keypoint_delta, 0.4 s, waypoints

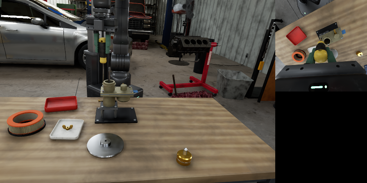R -130 148 758, 0 100 0, 98 0 -19, 31. Base. Camera 439, 3 39 92, 100 -7 0

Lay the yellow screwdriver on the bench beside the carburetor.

R502447505511500503489500495 B500500500
